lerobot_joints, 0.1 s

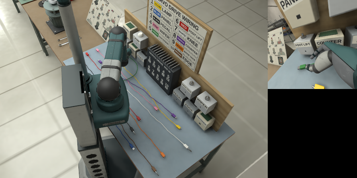R joints -73 77 90 -49 73, 223 648 848, -37 77 -53, 92 38 -8, 14, tips 15 27 124, 16 67 125, 6 44 74. Torso joints 766. Base. Camera 38 -683 2158, 12 58 -80, 98 -20 0
{"j1.pos": -72.8, "j2.pos": 76.9, "j3.pos": 89.5, "j4.pos": -48.6, "j5.pos": 73.2, "grip.pos": 14, "thumb_x.pos": 15.3, "thumb_y.pos": 26.7, "thumb_z.pos": 124.2, "index_x.pos": 15.5, "index_y.pos": 67.3, "index_z.pos": 125.3, "middle_x.pos": 6.3, "middle_y.pos": 43.9, "middle_z.pos": 74.0, "t1.pos": 766.4, "forward.pos": 0.0, "left.pos": 0.0, "turn_left.pos": 0.0}

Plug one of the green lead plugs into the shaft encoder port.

{"j1.pos": -73.2, "j2.pos": 77.9, "j3.pos": 87.6, "j4.pos": -47.6, "j5.pos": 73.2, "grip.pos": 14, "thumb_x.pos": 15.3, "thumb_y.pos": 27.0, "thumb_z.pos": 124.3, "index_x.pos": 15.1, "index_y.pos": 66.4, "index_z.pos": 125.2, "middle_x.pos": 6.2, "middle_y.pos": 43.9, "middle_z.pos": 74.2, "t1.pos": 766.4, "forward.pos": 0.0, "left.pos": 0.0, "turn_left.pos": 0.0}
